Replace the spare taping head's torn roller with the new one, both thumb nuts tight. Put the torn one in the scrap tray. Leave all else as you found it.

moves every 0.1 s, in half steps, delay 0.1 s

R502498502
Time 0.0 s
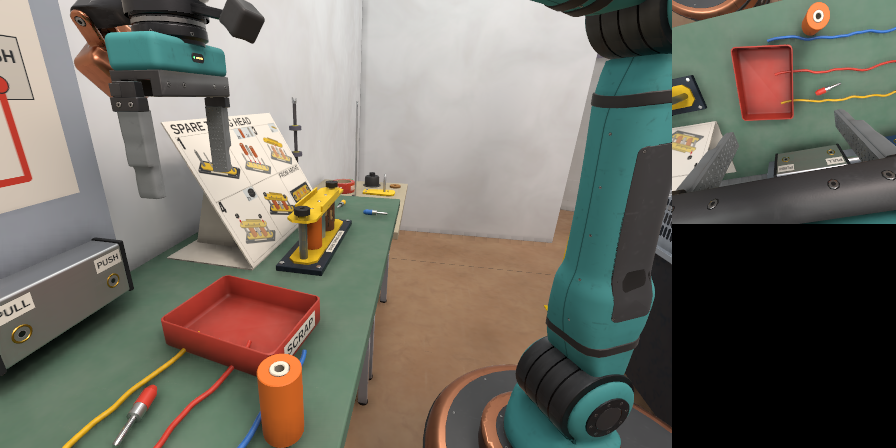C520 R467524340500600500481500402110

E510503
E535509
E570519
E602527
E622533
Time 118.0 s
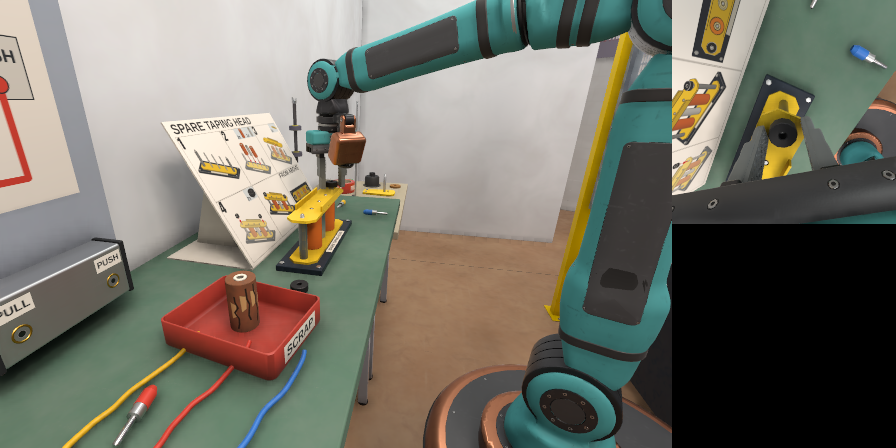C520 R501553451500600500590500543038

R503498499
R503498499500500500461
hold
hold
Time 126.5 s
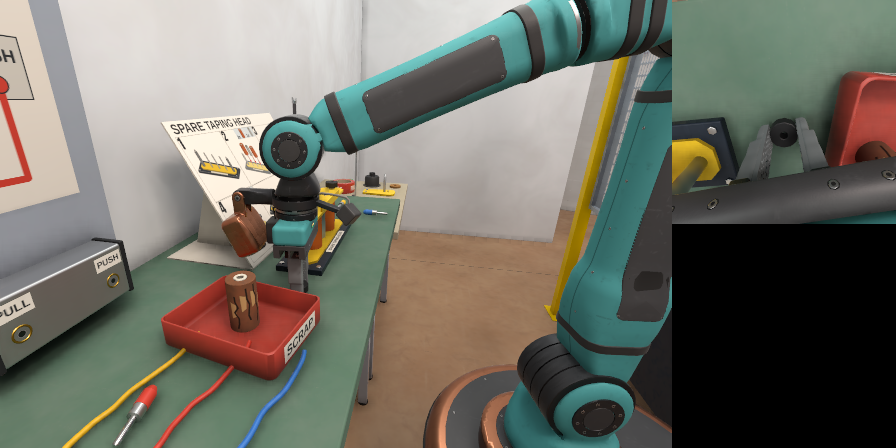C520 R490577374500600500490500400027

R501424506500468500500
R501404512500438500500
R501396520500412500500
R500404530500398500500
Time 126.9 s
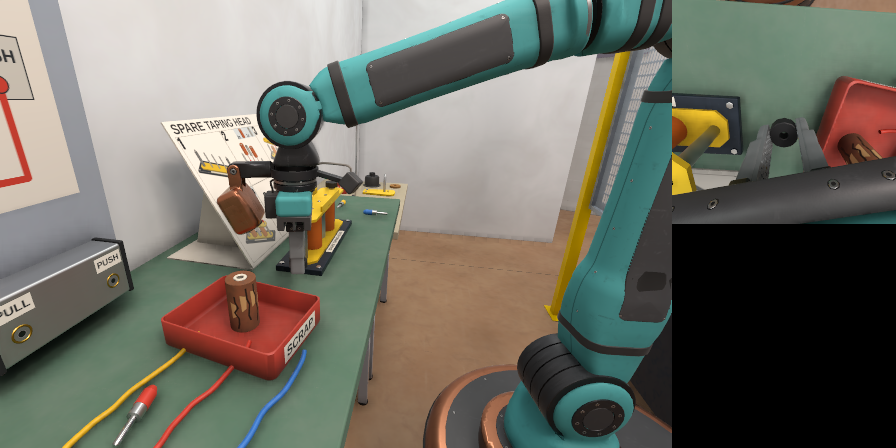C520 R489562375500600500520500402027

R500418541500394500500
R500428551500392500500
R501440563501392498500
R501450575501394498500
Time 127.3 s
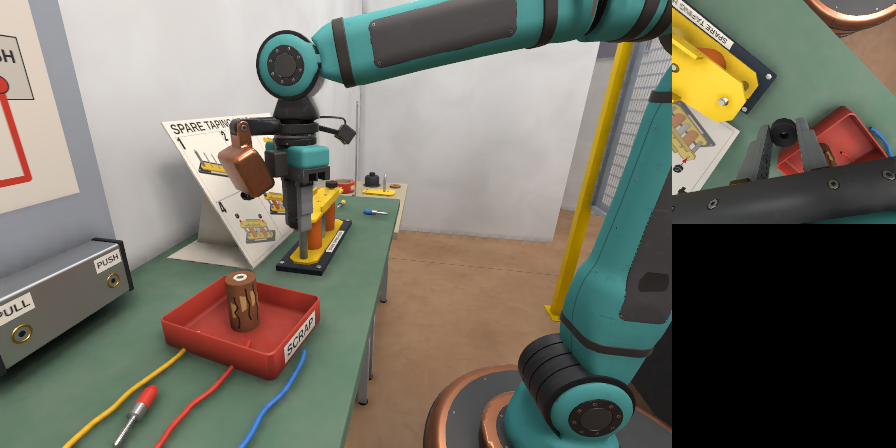C520 R489549383500600499575500434027

R501472582501402499500
R500492583500416500500
R501514561500440500500
R503524537502464499500
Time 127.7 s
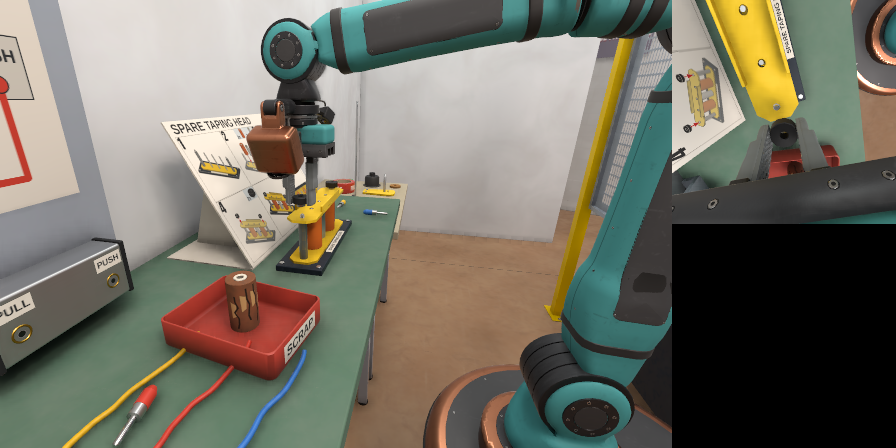C520 R489547397500600499598500480027

R503520514502484500500
R503510504
hold
hold
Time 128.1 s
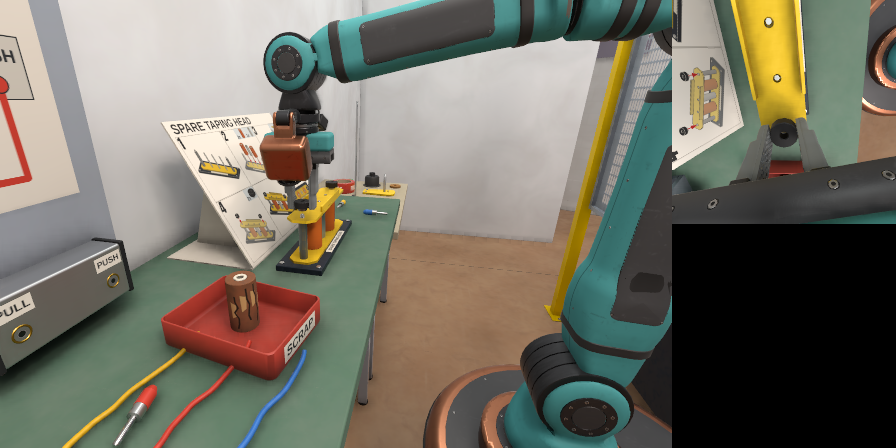C520 R489550399501600500599499487027

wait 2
R502502498
R502506498
R502508498
R502510500
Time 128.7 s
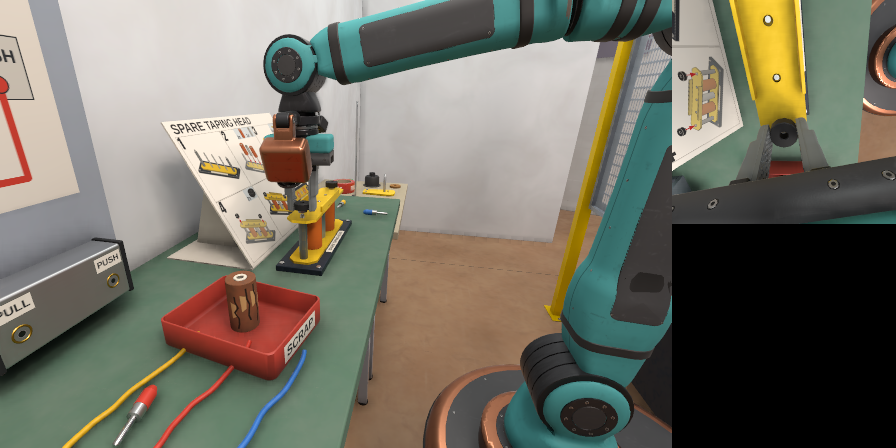C520 R489551398501600500599499487027

R502508500500506502500
R502506500500546502500
R502500500500590500500
R502500500500624500500
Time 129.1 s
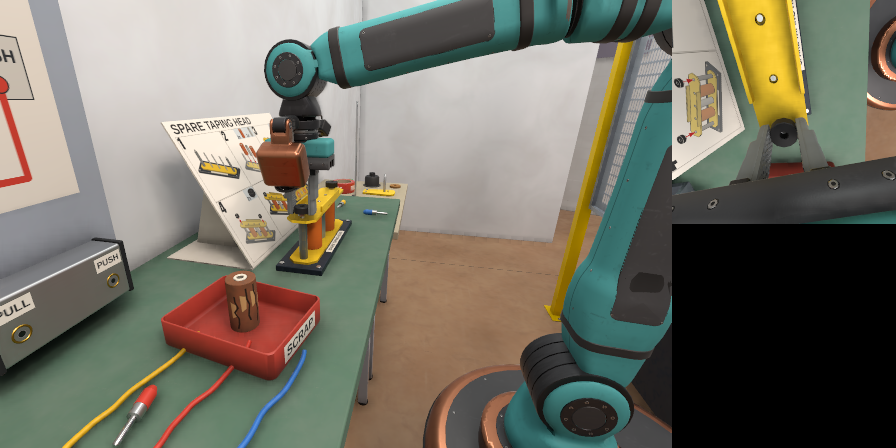C520 R489552398500600500596500474027

R503500501500636500500
R503500501500640500500
R503500500500640500500
R503500500500640500500
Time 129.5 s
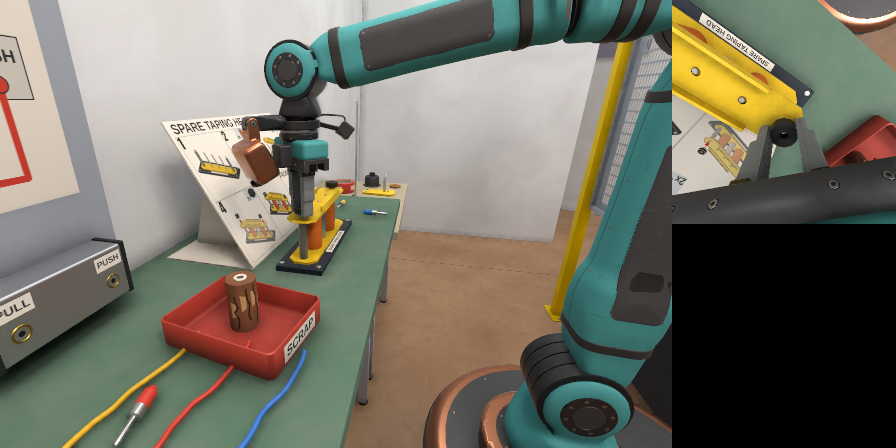C520 R489552398500600500539500408027

R502500501500640500500
R502500500500640500500
R502500500500638500500
R502500501500638500500
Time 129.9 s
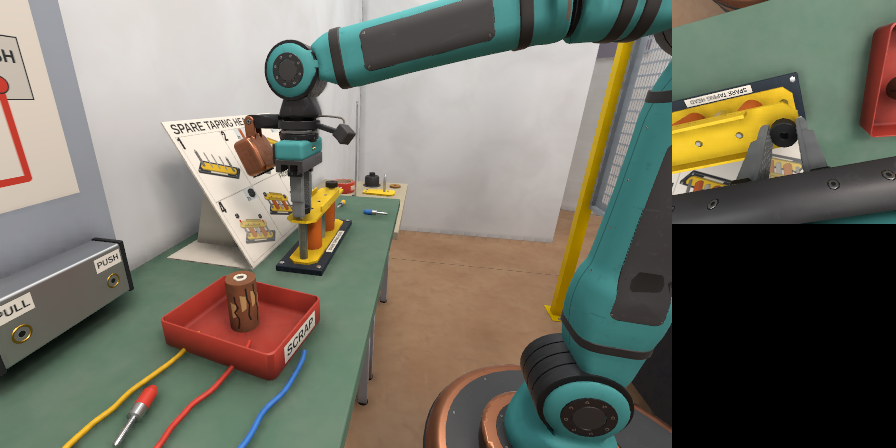C520 R489552398500600500468500405027

R503500501500638500500
R503500500500640500500
R503500500500640500500
R502500501500640500500
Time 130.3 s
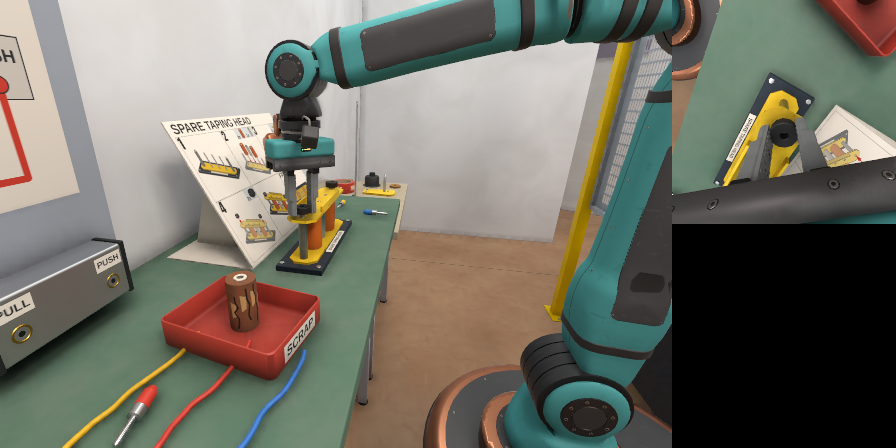C520 R489552398500600500408500460027

R502500501500640500500
R502500500500640500500
R502500502500638500500
R503500501500638500500
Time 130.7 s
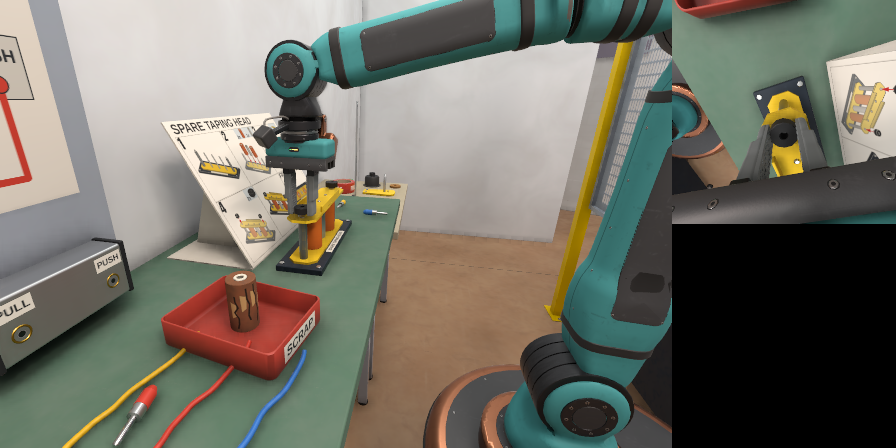C520 R489552398500600500413500550027

R503500501500638500500
R503500500500640500500
R504500501500632500500
R504500502500594500500
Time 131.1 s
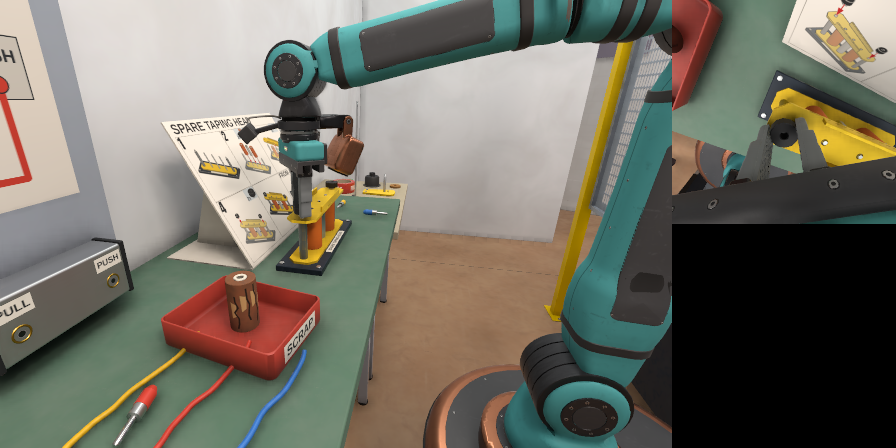C520 R489552398500600501478500597027

R504500501
hold
R504500500500504500500
hold
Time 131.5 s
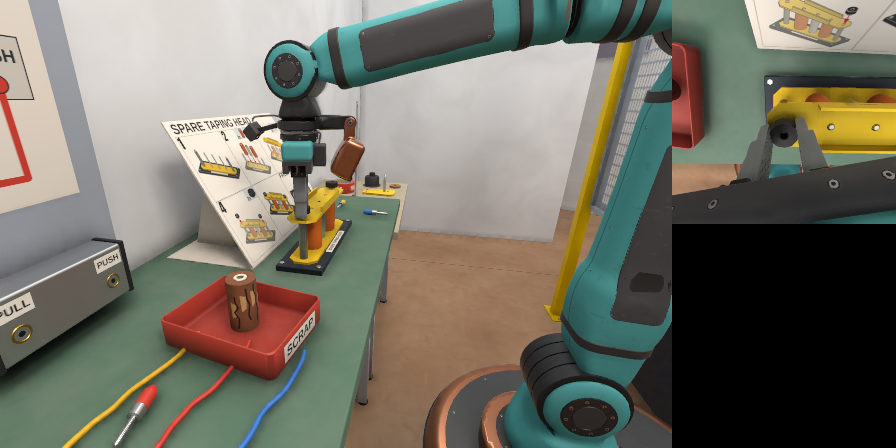C520 R489552398500600500499500600027

hold
R504500500500500500511
hold
hold
